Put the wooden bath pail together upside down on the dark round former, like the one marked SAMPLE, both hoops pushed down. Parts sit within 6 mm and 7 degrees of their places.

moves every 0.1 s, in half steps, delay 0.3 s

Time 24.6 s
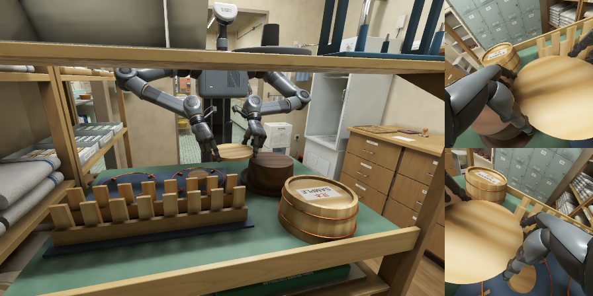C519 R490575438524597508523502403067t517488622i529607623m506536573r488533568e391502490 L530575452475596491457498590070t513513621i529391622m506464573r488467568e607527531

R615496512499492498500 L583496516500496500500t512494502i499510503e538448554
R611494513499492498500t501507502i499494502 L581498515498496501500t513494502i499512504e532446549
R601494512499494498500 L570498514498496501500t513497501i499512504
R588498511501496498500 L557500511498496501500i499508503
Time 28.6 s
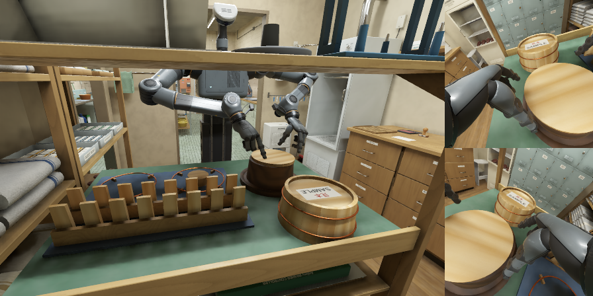C519 R532571439522597509535501406064t517490622i529607623m506536573r488533568e422516472 L577573462474595485448499586080t520513622i529395623m506438617r487464568e626498561

hold
hold
Rm500500501 Lm500498500
Rt500499500m500502512r500501500
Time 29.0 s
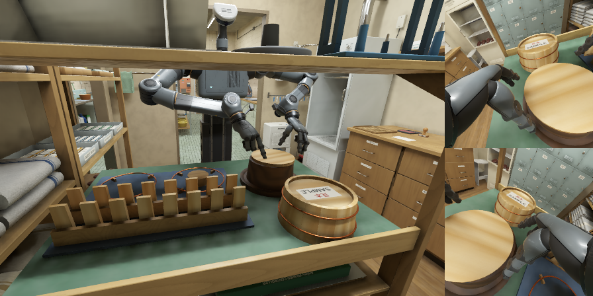C519 R532571439522597509535501406064t517490622i529607623m506536573r488533568e422516472 L577573462474595485448499586096t518513622i529393623m506399625r487460567e626498561

Rt500498500m500517536r500502499
Rt500497499m500544548r500505499
Rm500564538r499506499
Rm500556517
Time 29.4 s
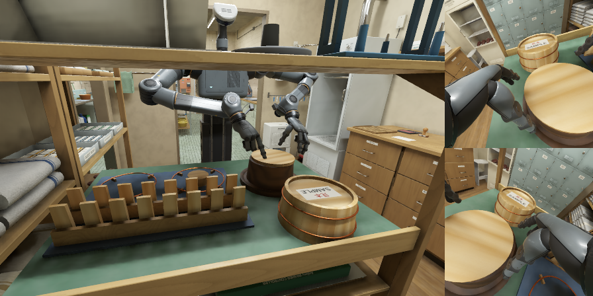C519 R532571439522597509535501406065t517490623i529607623m506537580r488533568e422516472 L577573462474595485448499586096t518513622i529393623m506393625r487460567e626498561

Rr500503500
Rm500512499
hold
hold
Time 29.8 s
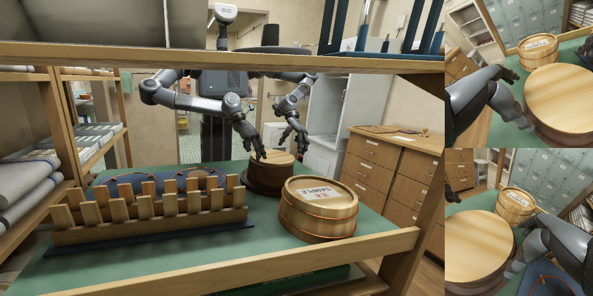C519 R532571439522597509535501406096t517487622i529607623m506600625r487539567e422516472 L577573462474595485448499586096t518513622i529393623m506393625r487460567e626498561

hold
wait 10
R488484493t499513502i499495501m500494500 L496480499t499488502i499510502m500506500e502482493
R470472483499500502500t499519502i499489501m500489500 L484462494t499482502i498516502m500511500
R441476466495504505500t500518502i499488501m500488500e461468502 L450464478502502499500t499483501i499515501m500512500
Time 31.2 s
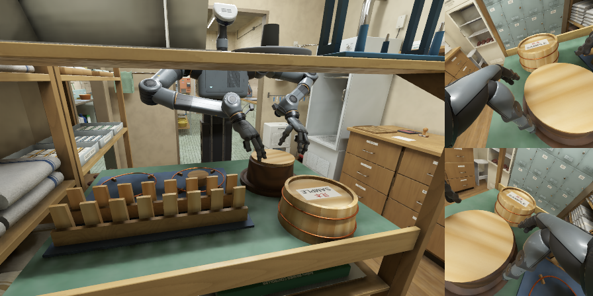C519 R532571439522597509535501406096t517487622i529607623m506607625r487540567e422516472 L577573462474595485448499586096t518513622i529393623m506393625r487460567e626498561

R414490451494506510500t500514500i499487500m500488500e446462509 L413478464504504499500t500488500i499511500m500512500
R396496438495506512500t500512500i499488500m500488500e440456515 L390488454507506496500t500489500i499510500m500512500
R388498431495508512500t500513500i499488500m500488500 L382494448507506496500t500486500i499511500m500512500
R386498432494508510500t500514500i499488500m500488500 L380498442509508495500t500484500i499511500m500512500
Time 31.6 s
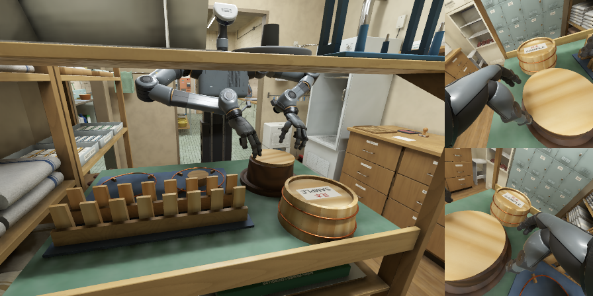C519 R526567435520598507534500406077t517503624i528596625m506597625r487540567e417511472 L573568460474595486449499586076t517498624i528408625m506403625r487460567e626498558

R384498434494506510500i499488500m500488500 L384498434511510495500i499511500m500512500e428548375
R384500434494506510500t500502500i499488500m500488500 L391496422511512495500t500493500i499510500m500512500e422524374
R384500432494506510500t500501500i500495500m500495500 L401498411511514495500t500499500i499506500m500507500e414510383
R385502430496506509500t500502500i500495500m500495500 L412500400512514492500t500498500i500504500m500505500e406496391
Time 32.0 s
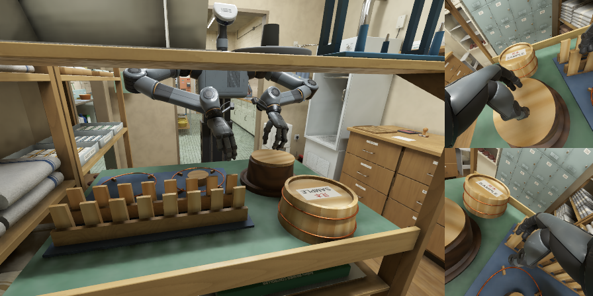C519 R502566421513599502529498404047t517518624i527582625m506582625r487540567e404503477 L548566449476597493453495588047t517483624i527421625m506417625r487460567e616515536

R385502430496506509500i500499500m500499500 L424500390514516492500t500499500i500503500m500501500e399480397
R384502432496504507500t501511498i500494499m500494499r500500498 L435502383514518490500t501493499i500505499m500503499r500500498e391468406
R386504434495504505500t500501500i500499500m500499500r500499500 L440504382514518490500t500499500i500501500m500501500r500499500
R399508441497504505500t500507498i500495499m500495499r500500499 L448514396512518490500i500499500m500502500
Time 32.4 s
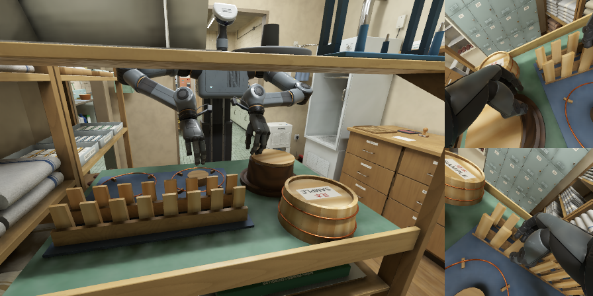C519 R476567406506600498525497403033t517522624i526572625m506573625r487540567e396495482 L527566431480598504461488591031t517477624i526430625m506428625r487460567e597517510

R411514450t499496501i500501501m500500501r500500501 L458526414510516491500r500500501
R436522462499502502500i500501500 L471536441509512493500t500502500e396468470
R460530476t500495501m500502500 L485540467505510495500e423478486
R483526490i500501500m500501500 L498530484
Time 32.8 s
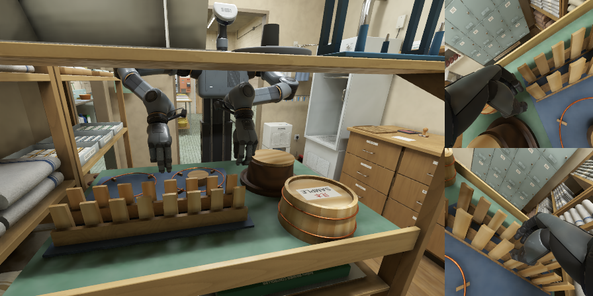C519 R452568392501600496522496403024t517528623i525568624m506569624r487540566e392491485 L513568407490598519473479594026t517474624i525432625m506430624r487459566e571510491

R495510497
L506504498498500501500
hold
hold
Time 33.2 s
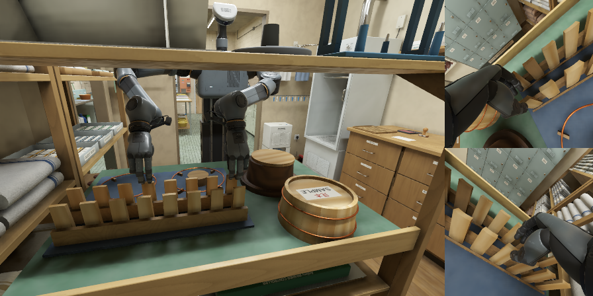C519 R442573386500600496522496402027t517525624i525569624m506569624r487540567e393493484 L508575399496597524479475595028t517476624i525431625m506431624r487460567e553505488

Lt499504500i500502500m500502500
Lt497515500i499510499m500510498
Li499512498m500511497
Li499512497m500511497
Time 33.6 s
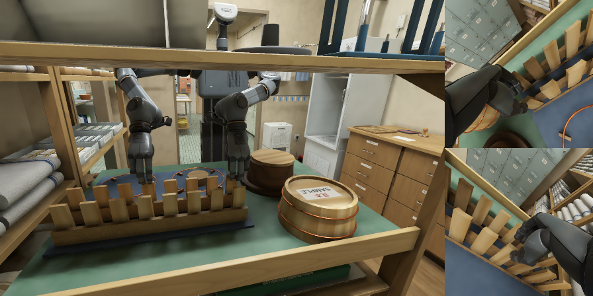C519 R442573386500600496521496402028t517524624i526569625m506569625r487540567e393493484 L509575399496597524479476595028t517476624i525431625m506431624r487460567e553506488

Li499512496m500511496
Li499511496m500510496
Lt500501500m500508497
hold
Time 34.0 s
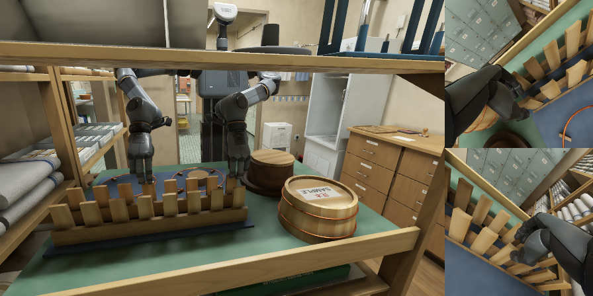C519 R442573386500600496521496402028t517524624i526569625m506569625r487540567e393493484 L509575399496597524479476595030t514489624i524443623m506442622r487460567e553506488

Lm500502499
L500498500
hold
hold
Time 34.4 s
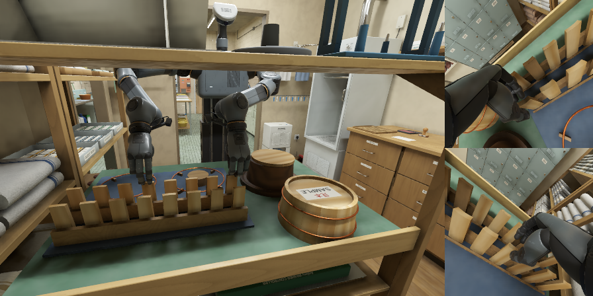C519 R442573386500600496521496402028t517524624i526569625m506569625r487540567e393493484 L509575399496597524479476595021t514491624i524453619m506452618r487460567e553506488

R501508502t500503500i500497500m500497500 L501510496t500501500
R499516502t500505500i500495500m500495500 L502520491
R499520502t500505500m500494500 L500522494
R500518500t500505500i500495500m500494500 L499518498t500501500
Rt500504500i500495500m500494500 L499512504
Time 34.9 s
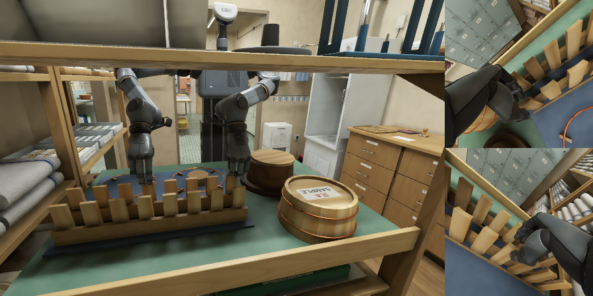C519 R442575386500600496521496402026t517526624i525568625m506568625r487540567e393493484 L509577398495597524479476595022t514491624i524453619m506453618r487460567e552506488

Rt500504500i500495500m500494500 L500506508
Rt500504500i499495500m500494500 L500502508
R500500500t500504500i499495500m500494500 L500500506
Rt500499500i499494500m500496500
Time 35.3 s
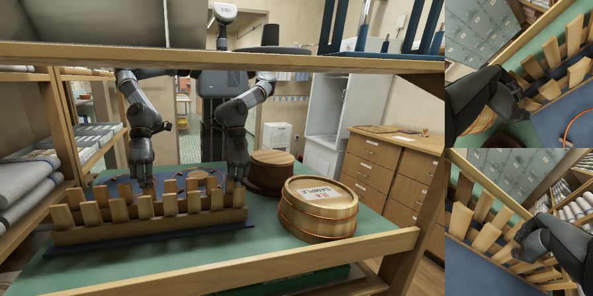C519 R442578386500600496521496402013t517531624i525561625m506560625r487540567e394495484 L509580398496597524479476595022t514492624i524453619m506453618r487460567e549507488

Rt500503499i500498499m500498499
Rt501510497i500497498m500496497r500500498
Rt502517494i500495497m500494496r500500497
Rt502518494i499493497m500493496
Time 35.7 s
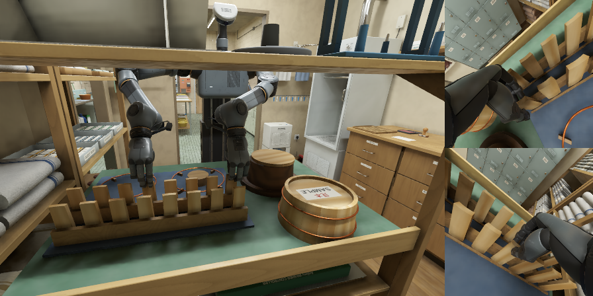C519 R442577386500600495521496402008t517532624i524557625m506556626r487540567e394496484 L509580399496597524479476595022t514492624i524453619m506453618r487460567e551508488

Rt501516495r500500497
Rr500500497
hold
Rt502515495r500500497
hold
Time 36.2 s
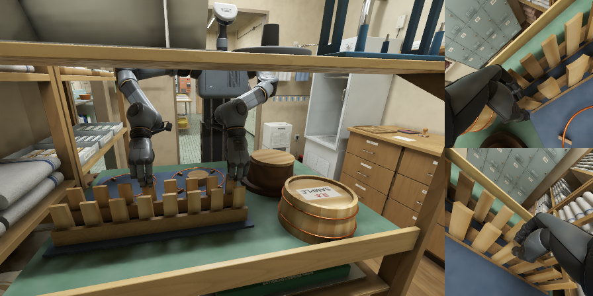C519 R442578386500600496521496402006t517534623i524557624m506556625r487540563e394496484 L509580399496597524479476595022t514492624i524453619m506453618r487460567e551508488

hold
Rr500501498
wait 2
Rr500501498 Lt502490501
Lt501493502
Lt501493501
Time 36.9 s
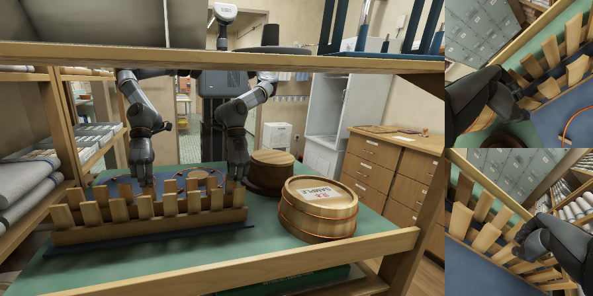C519 R442578386500600496521496402006t517534623i524557624m506556625r487541559e394496484 L509580399496597524479476595022t514492624i524453619m506453618r487460567e551508488

Lt501492501
Lt502489500
Lt502490500
Lt502489500
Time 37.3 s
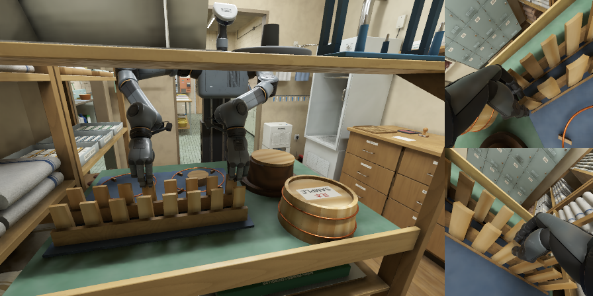C519 R442578386500600496521496402006t517534623i524557624m506556625r487542556e394496484 L509580399496597524479476595015t515485625i524453619m506453618r487460567e551508488

Lt502489499
Lt502487498i500502499m500501500
Lt502485497i500504498m500502499
Li500505497m500504498
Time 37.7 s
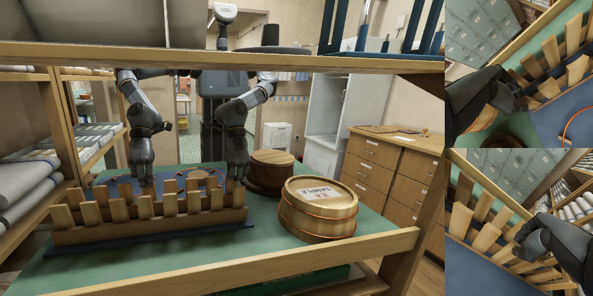C519 R442578386500600496521496402006t517534623i524557624m506556625r487542556e394496484 L509580399496597524479476595007t517475626i524453620m506452618r487460567e551508488

Lt502485497i500506497m500505497
hold
hold
hold
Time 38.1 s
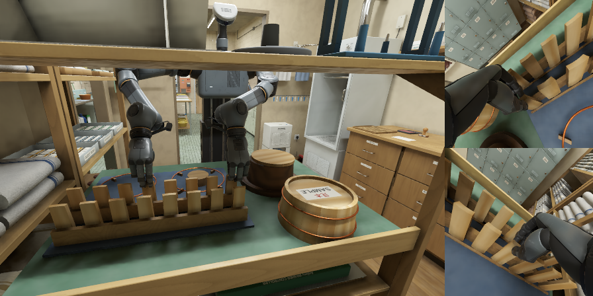C519 R442578386500600496521496402006t517534623i524557624m506556625r487542556e394496484 L509580399496597524479476595005t517473626i524452620m506452618r487460567e551508488

L498502501
hold
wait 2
R502482499e498482499 L502480499
R502460501 L502456499500504500500
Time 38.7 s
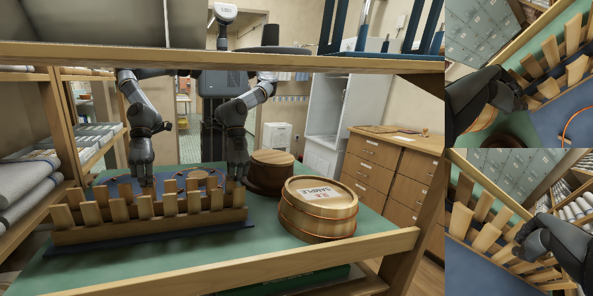C519 R442578386500600496521496402006t517534623i524557624m506556625r487542556e394496484 L509580399495597524479476595005t517473626i524452620m506452618r487460567e550508488

R503438512501500502500 L506444500500524500500
R508430529 L510446506500546500500
R519444561 L522454511500558500500
R533472590500498500500 L533464516501564502500e569482504
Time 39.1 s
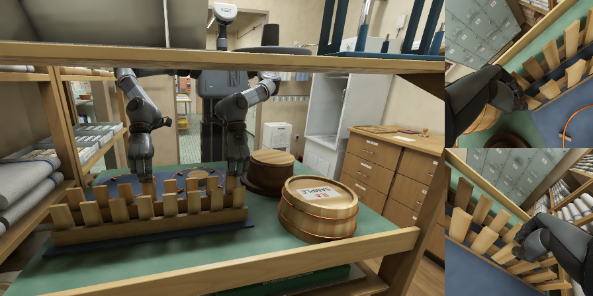C519 R442572386500600496521496402006t517534623i524557624m506556625r487542556e393492484 L509574399496597524482476595005t518473626i524452620m506452618r487460567e553506488

R552492600502496499500 L543480519501564502500e569486508
R572498594 L548492522500562500500e561492512
R584500585502496499500 L550500524500562500500
R588502579 L552502523501564502500
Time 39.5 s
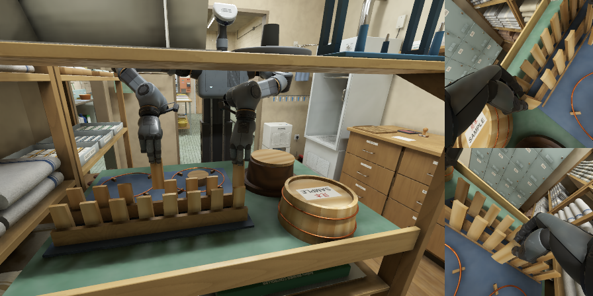C519 R447563401499600495522495403006t517534623i524557624m506556624r487542556e387485491 L515566401507597523524476594005t518473626i524452620m506452618r487460567e566503487

R592502576502496499500 L550500522501564502500
R591500574500496500500e522528473 L550500524500562500500
R591500574500494500500 L550500524502562499500
R593498574500494500500 L550500524502562499500
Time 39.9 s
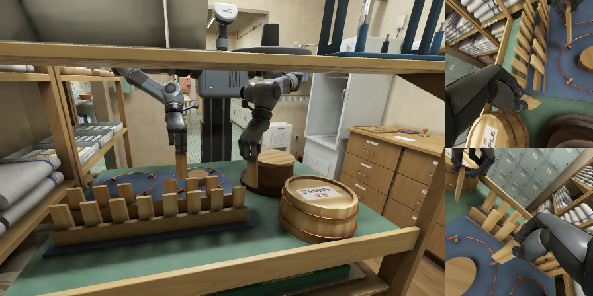C519 R463562417499600496524496403006t517534623i524557624m506556624r487542556e386486493 L524565405515597518560476576005t518473626i524452620m506452618r487460567e578502490

R593500574502494499500 L550500524502562499500
R591500573502494499500 L550502524500564500500
R591500573502494499500e559550459 L550502524499564498500
R591500573500494500500e569546456 L553500525501562498500
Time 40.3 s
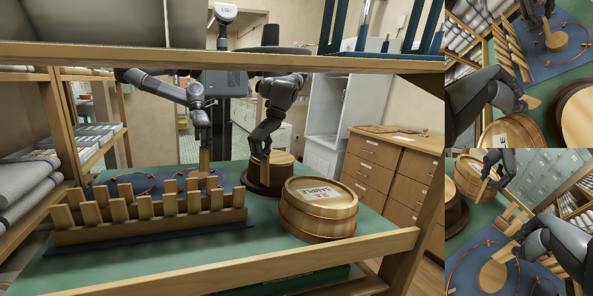C519 R485562435500600495528496404006t517534623i524557624m506556624r487542556e391494487 L536565411522597508590476536005t518473626i524452620m506452618r487460567e584501493

R592500572500494500500 L553500525502562499500
R592500572500494500500 L553500525502562499500
R591500573500492500500 L551500525501562498500e506486498
R591498574500492500500 L552500523501564498500
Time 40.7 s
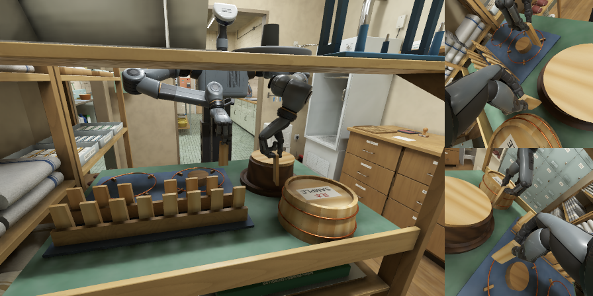C519 R505563451500600496532496405006t517534623i524557624m506556624r487542556e403505478 L547565415524597496597476490005t518473626i524452620m506452618r487460567e586501494

R591498573500492500500e604534480 L552500523501564498500
R588502569502492499500e603528488 L551502525501562498500
R580512557502492499500e591524498 L547512527501562498500
R565524540500494500500e571520503 L537524527502560499500
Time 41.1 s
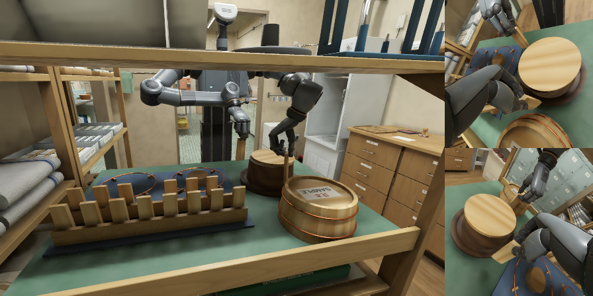C519 R525563466500600496537496407006t517534623i524557624m506556624r487542556e423516472 L558565420520597486581476447005t518473626i524452620m506452618r487460567e588499494

R540532518500496500500 L517532522502548499500
R518532497 L503534518501532498500
R504522493499498498500 L496522509499516498500
hold
